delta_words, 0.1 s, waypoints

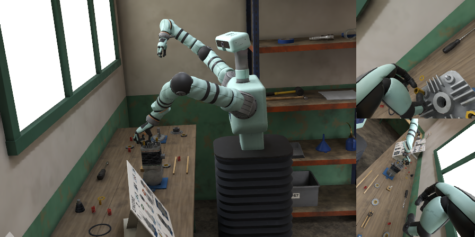R -117 335 2442, -9 100 3, -39 0 -92, 12, tips 14 22 91, 14 57 92, 6 36 63. L -210 661 1853, 0 100 1, 98 0 18, 7, tips 16 -26 91, 15 -53 91, 5 -38 53. Base. Camera 886, -2 28 96, 100 7 0

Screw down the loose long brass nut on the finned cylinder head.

R down 1 away 2 tipaway 0 open 1t499498500m500500499 L away 3 ccw 51 open 6t499504499i499497500m500501509 B500499500
